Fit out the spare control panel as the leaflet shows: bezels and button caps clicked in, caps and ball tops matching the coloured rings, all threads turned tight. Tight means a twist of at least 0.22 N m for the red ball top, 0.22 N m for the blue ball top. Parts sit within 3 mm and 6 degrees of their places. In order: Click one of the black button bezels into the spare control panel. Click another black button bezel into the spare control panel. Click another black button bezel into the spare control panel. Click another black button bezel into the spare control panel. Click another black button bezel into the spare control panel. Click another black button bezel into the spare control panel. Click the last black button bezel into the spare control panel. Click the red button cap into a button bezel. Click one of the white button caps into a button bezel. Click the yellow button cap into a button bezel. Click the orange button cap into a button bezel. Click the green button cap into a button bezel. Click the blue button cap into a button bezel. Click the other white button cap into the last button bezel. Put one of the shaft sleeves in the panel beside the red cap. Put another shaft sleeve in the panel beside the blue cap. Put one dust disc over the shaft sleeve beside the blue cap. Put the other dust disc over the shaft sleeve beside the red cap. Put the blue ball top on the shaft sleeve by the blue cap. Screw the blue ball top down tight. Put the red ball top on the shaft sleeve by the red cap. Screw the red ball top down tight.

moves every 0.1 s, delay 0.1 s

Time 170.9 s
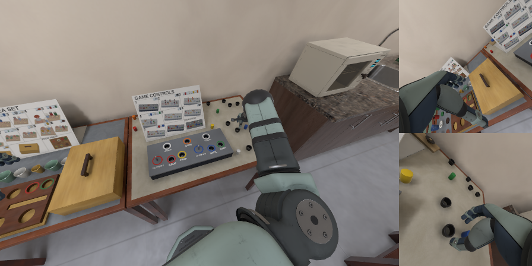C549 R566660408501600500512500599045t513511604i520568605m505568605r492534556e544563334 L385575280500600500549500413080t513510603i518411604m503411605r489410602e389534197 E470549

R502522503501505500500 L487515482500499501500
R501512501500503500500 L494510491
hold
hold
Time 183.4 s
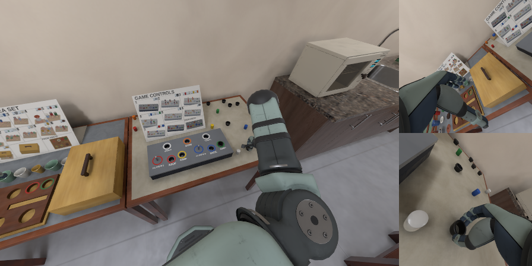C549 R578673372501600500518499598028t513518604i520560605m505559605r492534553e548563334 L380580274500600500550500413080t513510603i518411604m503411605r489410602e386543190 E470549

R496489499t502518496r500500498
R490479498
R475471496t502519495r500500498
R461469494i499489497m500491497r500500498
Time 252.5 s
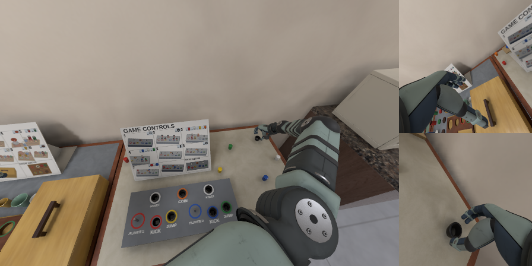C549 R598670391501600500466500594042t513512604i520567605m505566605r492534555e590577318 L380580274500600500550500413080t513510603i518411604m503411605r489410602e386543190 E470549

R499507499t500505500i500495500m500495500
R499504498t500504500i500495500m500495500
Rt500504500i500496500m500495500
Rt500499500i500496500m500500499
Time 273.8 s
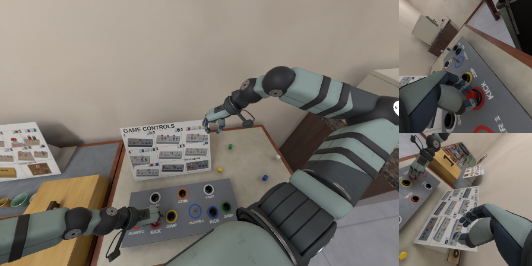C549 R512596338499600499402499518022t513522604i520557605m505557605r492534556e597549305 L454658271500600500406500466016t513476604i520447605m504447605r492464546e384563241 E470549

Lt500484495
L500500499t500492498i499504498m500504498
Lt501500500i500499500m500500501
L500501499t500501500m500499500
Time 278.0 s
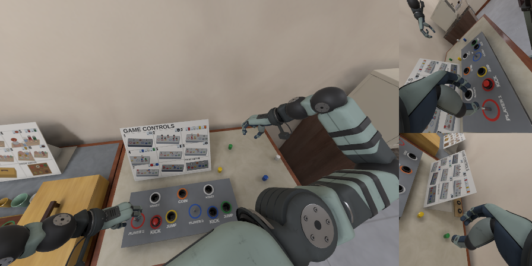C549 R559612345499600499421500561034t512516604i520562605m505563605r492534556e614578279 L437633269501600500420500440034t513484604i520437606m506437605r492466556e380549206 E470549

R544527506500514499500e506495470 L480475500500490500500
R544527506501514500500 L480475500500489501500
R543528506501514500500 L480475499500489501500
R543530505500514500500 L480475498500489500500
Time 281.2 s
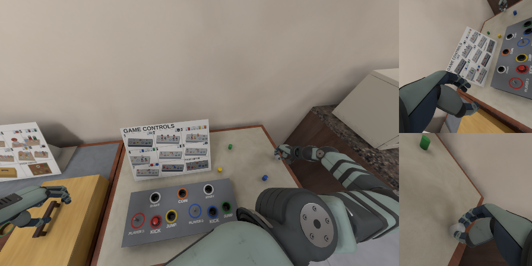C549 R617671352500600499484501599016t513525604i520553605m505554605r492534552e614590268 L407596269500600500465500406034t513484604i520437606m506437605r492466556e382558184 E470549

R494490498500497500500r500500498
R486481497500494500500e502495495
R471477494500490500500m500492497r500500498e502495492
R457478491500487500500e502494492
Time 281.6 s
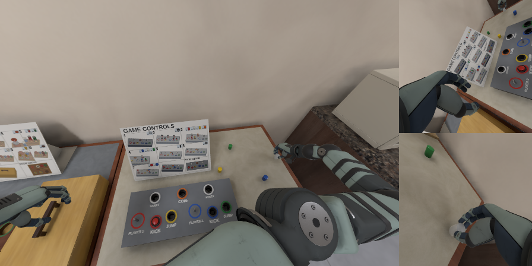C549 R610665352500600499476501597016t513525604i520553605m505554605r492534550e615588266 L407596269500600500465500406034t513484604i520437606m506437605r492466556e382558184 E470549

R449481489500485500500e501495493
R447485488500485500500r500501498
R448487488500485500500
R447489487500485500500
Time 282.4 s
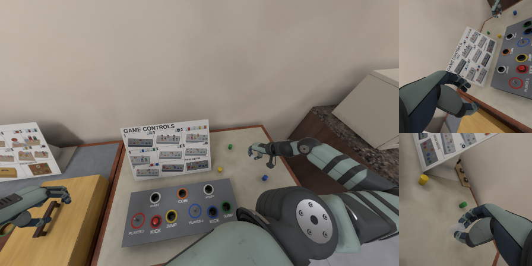C549 R566654342501600499437501578016t513525604i520553605m505554605r492536547e615586268 L407596269500600500465500406034t513484604i520437606m506437605r492466556e382559184 E470549

R447492484500485501500
R448493483500485500500
R448494483500485500500
R448494483500485500500
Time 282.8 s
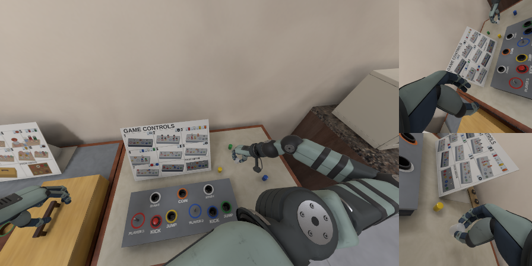C549 R544652336501600499421501562016t513525604i520553605m505554605r492536547e614584280 L407596269500600500465500406034t513484604i520437606m506437605r492466556e382558184 E470549

R449493482500485501500
R449494481500485501500
R449495481500485500500
R449495481500485500500
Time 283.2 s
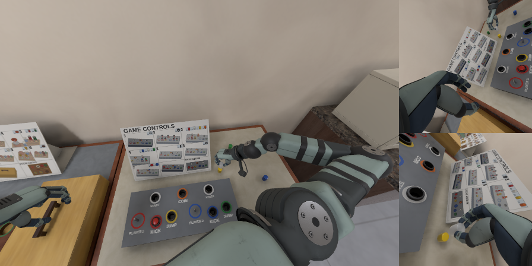C549 R521649329501600500410501543016t513525604i520553605m505554605r492536547e606578300 L407596269500600500465500406034t513484604i520437606m506437605r492466556e382559184 E470549

R449495480500485501500
R449496478500485501500
R450497478500485500500
R450497478500485500500e442488541
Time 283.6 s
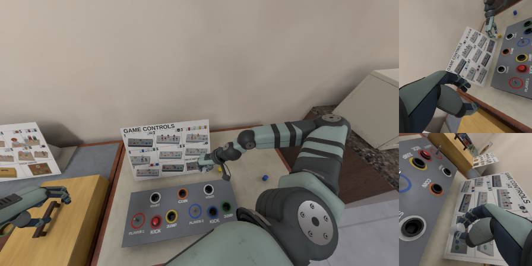C549 R500648320500600500402501522016t513525604i520553605m505554605r492536547e587570321 L407596269500600500465500406034t513484604i520437606m506437605r492466556e382559183 E470549

R450497478500485500500e443493533
R450498476500485501500e440493527
R451498476500485501500e438492521
R451499476500485500500e438496515
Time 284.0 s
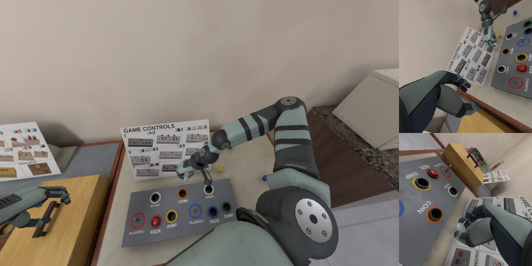C549 R478647311500600500400500500016t513525604i520553605m505554605r492536547e562566333 L407596269500600500465500406034t513484604i520437606m506437605r492466556e383559183 E470549

R452501475500485500500
R452502474500485501500
R455504474500485501500
R461506477500487501500
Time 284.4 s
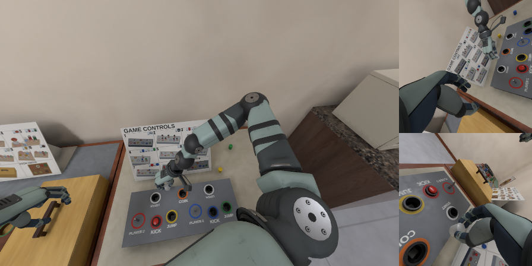C549 R458649300500600500402500478016t513525604i520553605m505554605r492536547e537566335 L407596269500600500465500406034t513484604i520437606m506437605r492466556e383559183 E470549

R471509482500490501500
R482510488500493500500
R493506494500496500500
R499502498
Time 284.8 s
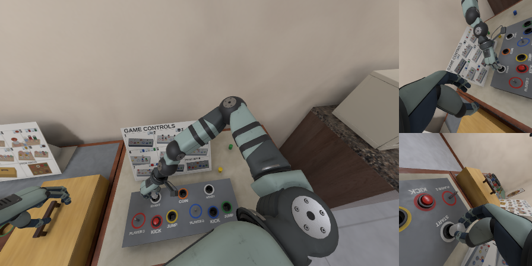C549 R449652295501600500406500467016t513525604i520553605m505554605r492536547e525569333 L407596269500600500465500406034t513484604i520437606m506437605r492466556e383559183 E470549

hold
hold
hold
hold
R502499501i498490497
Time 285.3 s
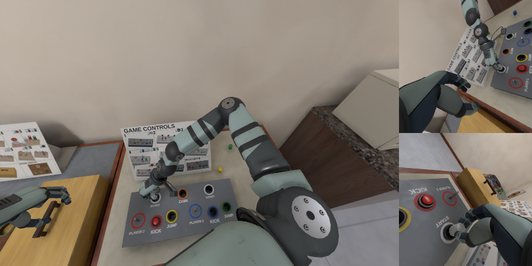C549 R448652295500600500406500467016t513525604i520553605m505554605r492536547e525569333 L407596269500600500465500406034t513484604i520437606m506437605r492466556e383559183 E470549

R503499501
hold
hold
R501500500
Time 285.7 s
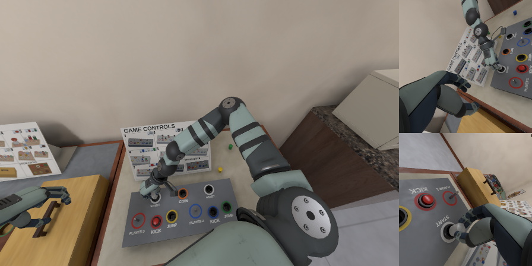C549 R449652295500600500406500467016t512525604i520553605m505554605r492536547e525569333 L407596269500600500465500406034t513484604i520437606m506437605r492466556e383559183 E470549

hold
hold
R501501499
R501503499
R501504500
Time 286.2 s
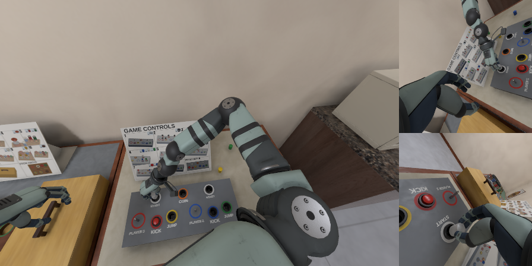C549 R449653295500600500406500467016t512525604i520553605m505554605r492536547e525569333 L407596269500600500465500406034t513484604i520437606m506437605r492466556e383559183 E470549

R501505500e499507500
R501505499e499507500
R501505499e499507500
R501505500
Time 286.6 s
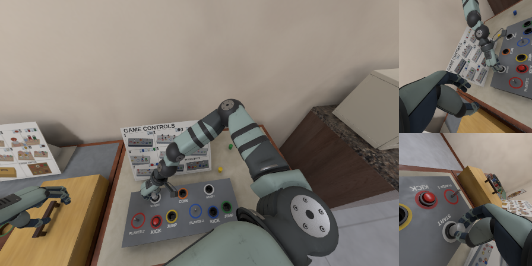C549 R449655295500600500406500467016t512525604i520553605m505554605r492536547e525571333 L407596269500600500465500406034t513484604i520437606m506437605r492466556e383558183 E470549

R502506500
R502506499
R501505499
R501505500
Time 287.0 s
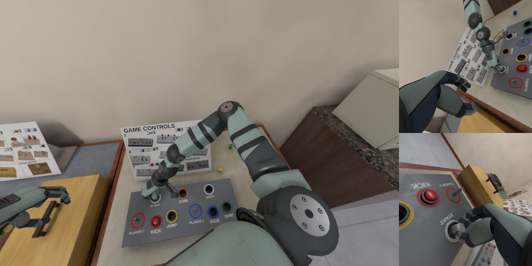C549 R449658295500600500406500467016t512525604i520553605m505554605r492536547e525573333 L407596269500600500465500406034t513484604i520437606m506437605r492466556e383558183 E470549

R501503500
hold
hold
R502500499t501511497i499493498m500495498
R502501499t500503500i500498500m500499500
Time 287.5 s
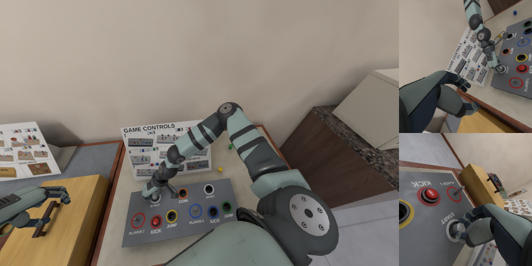C549 R449659295500600500406500467016t513525604i520553605m505554605r492536547e524574333 L407596269500600500465500406034t513484604i520437606m506437605r492466556e383558183 E470549

R501501500t500499500i500501500m500501500
hold
R501497500i500501500m500501500
R501495499t500500499i500501500m500501500
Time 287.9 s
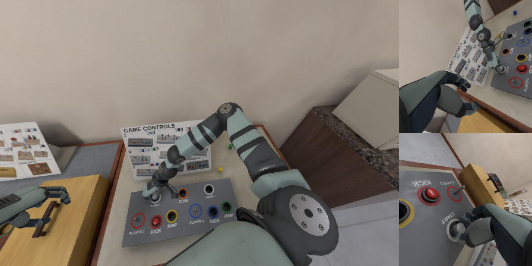C549 R449659295500600500406500467020t512523604i520555605m505555605r492536547e524574333 L407596269500600500465500406034t513484604i520437606m506437605r492466556e383558183 E470549

R501491499t500497500i500504500m500504500
R503490500t500493500i499508500m500507500r500499503
R511493504i500506500m500505500r500498505
R519499506t500496500r500498507
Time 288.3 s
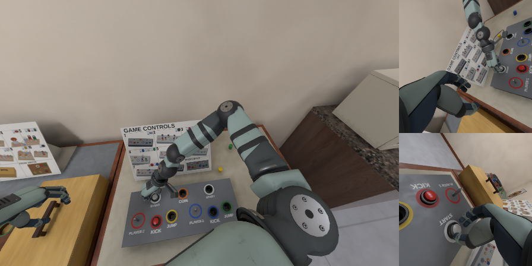C549 R449656295500600500406500467029t512519604i520560605m505560605r492535548e526571334 L407596269500600500465500406034t513484604i520437606m506437605r492466556e383558183 E470549

R515504505
R507509502r500500504
R502510500
R502509500 L500500499
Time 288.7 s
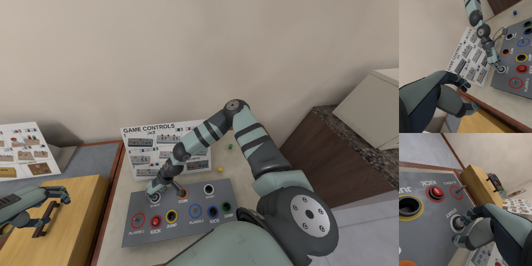C549 R453657297500600499406499467032t512516604i520562605m505561605r492534555e529572334 L407595269500600500465500406034t513484604i520437606m506437605r492466556e382558183 E470549

Ri499501500m501502500
Rm501503501
hold
Ri500503501
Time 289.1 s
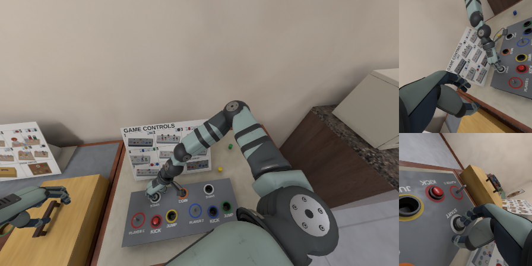C549 R453658297499600499406498467032t512516604i520560604m505561604r492534555e530573335 L407596269500600500465500406034t513484604i520437606m506437605r492466556e382559184 E470549

Rm500503501
Rm500504502
R503506501i500504502
R503499501i500505502m500505502
R506492502501502498500
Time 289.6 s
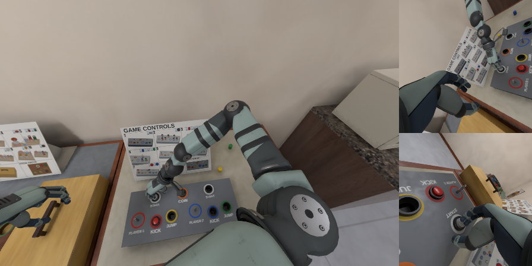C549 R453657298499600499406499467034t512516604i520562606m505563606r492534555e530572335 L407596269500600500465500406034t513484604i520437606m506437605r492466556e382558184 E470549

R520485509500506499500e524491503
R537481517500510500500i500499499m500499499e547490504
R550486522500513500500i500498499m500498499
R553493524500513500500i500498499m500498499
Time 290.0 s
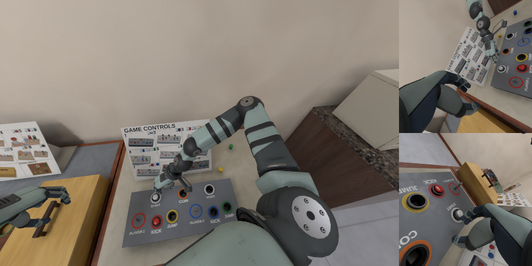C549 R464652302500600499403500477036t512516604i520564606m505565606r492534555e541569335 L407596269501600500465500406034t513484604i520437606m506437605r492466556e383559183 E470549

R552498525500513500500
R550501525500512500500m500499500
R550503525500512499500
R550505524500513499500
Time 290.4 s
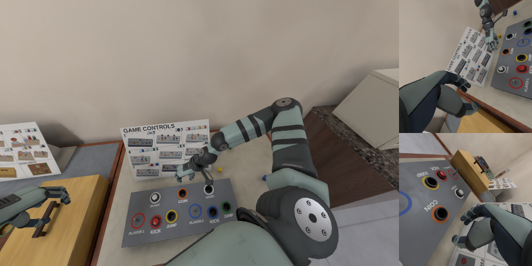C549 R488652314500600499400500498034t512516604i520563605m505563605r492534555e573569329 L407596269500600500465500406034t513484604i520437606m506437605r492466556e383559183 E470549

R551506524500513500500
R552508524500513500500
R550511524500512500500
R549513524501512499500
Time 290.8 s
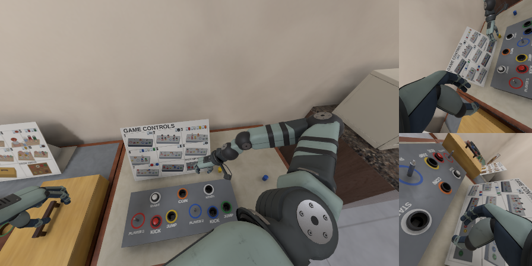C549 R507655323500600499401500515034t512516604i520563605m505563605r492534555e590572318 L407596269500600500465500406034t513484604i520437606m506437605r492466556e382559183 E470549

R546516522501512499500
R541519520500512500500
R530520514500510500500
R518519508500507499500
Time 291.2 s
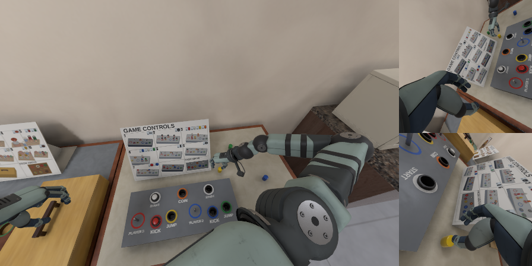C549 R527663333500600499406500533034t512516604i520563605m505563605r492534555e604578302 L407596269500600500465500406034t513484604i520437606m506437605r492466556e382559184 E470549

R508512503
hold
hold
R500499499
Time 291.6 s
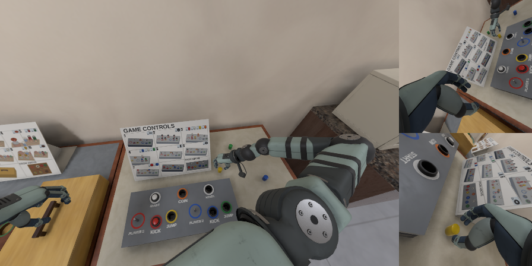C549 R529666334501600499407501536034t512516604i520563605m505563605r492534555e604578302 L407596269500600500465500406034t513484604i520437606m506437605r492466556e382558183 E470549

R500500499i500498500m500498500
R499504499t500504500i500495500m500495500
R499509499m500495500
R499510499i500495500m500495500
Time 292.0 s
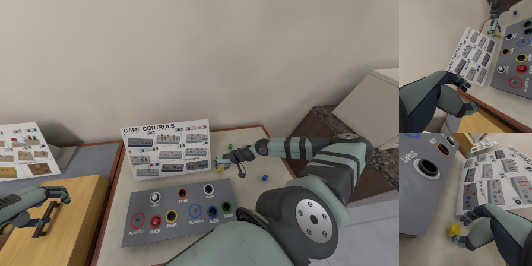C549 R528668334501600499407501536028t512519604i520559605m505559605r492534555e603578304 L407596269500600500465500406034t513484604i520437606m506437605r492466556e382558184 E470549

R499508500t500503500i500495500m500495500
R500505499t500503500i500495500m500495500
Rt500503500i500495500m500495500
Rt500503500i500495500m500495500
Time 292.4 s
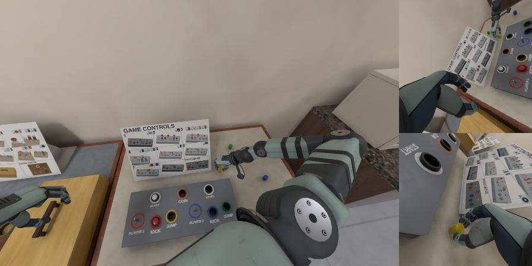C549 R528671334501600499407501535020t512521604i520554605m505554605r492534555e602578306 L407596269500600500465500406034t513484604i520437606m506437605r492466556e382558183 E470549

Rt500499500i500500499m500494500
Rt501504499i500498499m500498499
Rt501512497i499495498m500496497r500500498
Rt502515496i499493498
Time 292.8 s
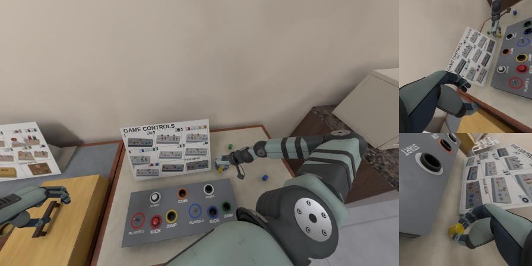C549 R528671334501600499407501535018t513521604i520552605m505551605r492534555e602578306 L407596269500600500465500406034t513484604i520437606m506437605r492466556e382559183 E470549

Rt501513497r500500497
Rm500495498
Rt501513497r500500498
R500499499i499493498m499494498r500500498
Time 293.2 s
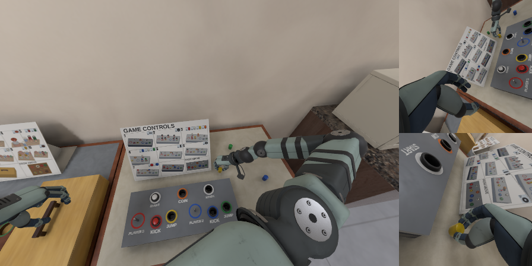C549 R528671334501600499407501535017t512523604i520552605m506551605r492534552e602578306 L407596269500600500465500406034t513484604i520437606m506437605r492466556e382558183 E470549

R499499499
Rt501513496i499492498r500500498
Rt501514496r500500498
Rm500494497r500500498
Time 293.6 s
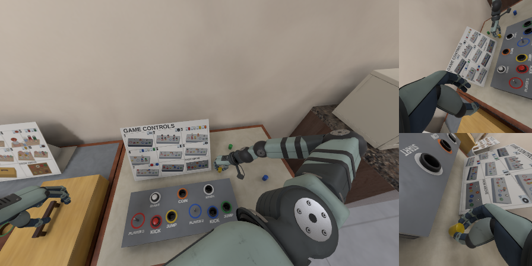C549 R528671334501600499407501536016t512523604i520552605m505551605r492534550e602578306 L407596269500600500465500406034t513484604i520437606m506437605r492466556e382558183 E470549

Rt502514496m500493497r500501498
R499494498500499501500t502515496i498491497
R497484496500496501500
R488475491500491500500t502516495r500501499
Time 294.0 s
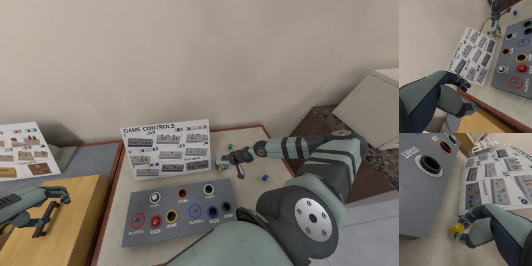C549 R527668333500600499406500533016t512523604i520552605m505551605r492535548e603578304 L407596269500600500465500406034t513484604i520437606m506437605r492466556e382558183 E470549

R475470483500486500500
R465470475500483500500r500501499
R460474470500481500500t502517495i498490497e479489526
R459480467500481500500m500492497e472489531
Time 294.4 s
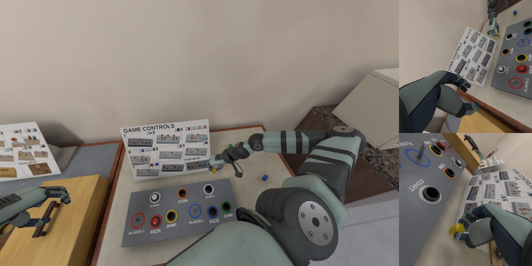C549 R514656324500600499401500511016t512523604i520552605m505551605r492536547e598574311 L407595269500600500465500406034t513484604i520437606m506437605r492466556e382558184 E470549

R460483465500481500500e466488533
R461486463500482500500
R462489461500482500500
R463491460500482500500
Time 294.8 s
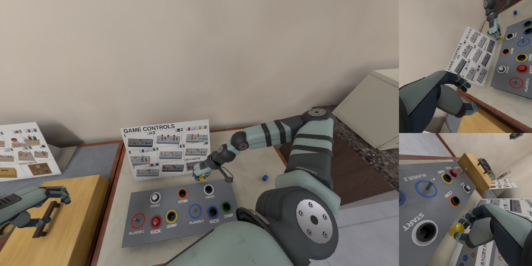C549 R497651309501600500401501483016t512523604i520552605m505551605r492536547e581569325 L407596269500600500465500406034t513484604i520437606m506437605r492466556e382559183 E470549

R463492460500482500500
R463494458500481501500
R465496458500482501500e439497516
R467499458500482500500e436502510
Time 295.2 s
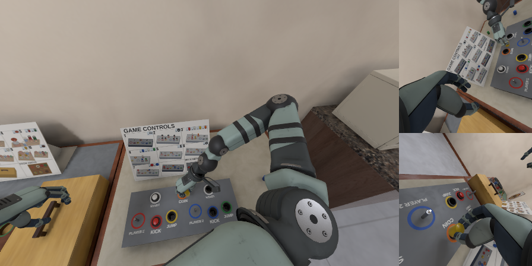C549 R481648292500600500409500458016t512523604i520552605m505551605r492536547e556566334 L407596269500600500465500406034t513484604i520437606m506437605r492466556e383559183 E470549

R469503459499483500500
R475507465499485500500
R483510475500489501500
R491509486500493501500
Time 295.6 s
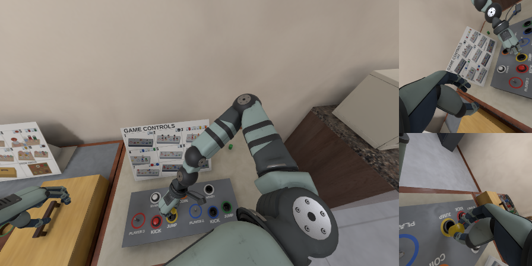C549 R470651278501600500420500439016t512523604i520552605m505551605r492536547e534568335 L407596269500600500465500406034t513484604i520437606m506437605r492466556e383559183 E470549

hold
hold
hold
hold
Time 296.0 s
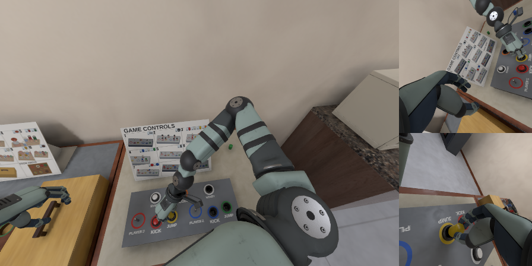C549 R469652276500600499422500437016t512523604i520552605m505551605r492536547e532569334 L407596269500600500465500406034t513484604i520437606m506437605r492466556e383559183 E470549

hold
hold
R502500500
hold
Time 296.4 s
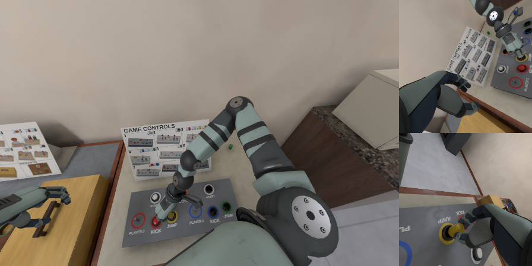C549 R469652276500600499422500437016t512523604i520552605m505551605r492536547e532569334 L407596269500600500465500406034t513484604i520437606m506437605r492466556e383559183 E470549

hold
hold
hold
R500501500
R500502499
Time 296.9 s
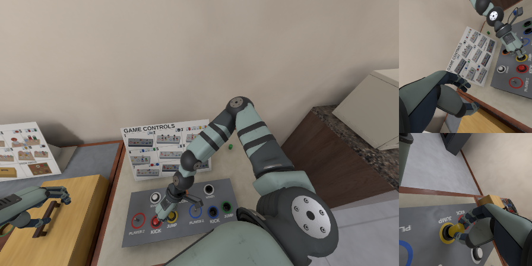C549 R469652276500600499422500437016t512523604i520552605m505551605r492536547e532569335 L407596269500600500465500406034t513484604i520437606m506437605r492466556e383559183 E470549

R501503499
R501504500
R501505500
R501506499
